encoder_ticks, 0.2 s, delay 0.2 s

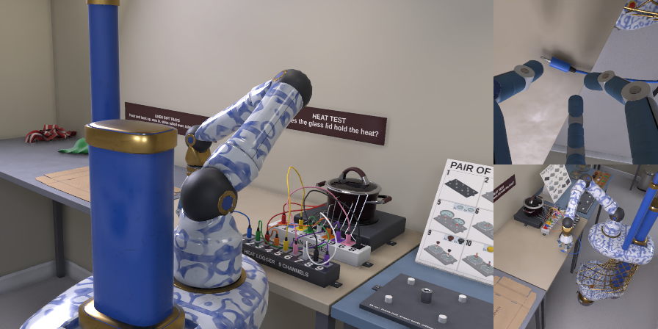R joints 14 53 69 118 -60 58 -74, 370 250 53, -3 1 -100, -95 32 3, 40, tips 0 -47 147, 16 9 146, -16 9 147. Torso joints 561. Base. Camera -775 -555 590, 84 48 -24, 50 -87 4
2209,2655,2835,3386,1367,2704,1206,40,0,-47,147,16,9,146,-16,9,147,561,0,0,2048

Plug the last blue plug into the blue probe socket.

2210,2663,2838,3388,1358,2708,1162,40,0,-47,147,16,9,146,-16,9,147,561,0,0,2048
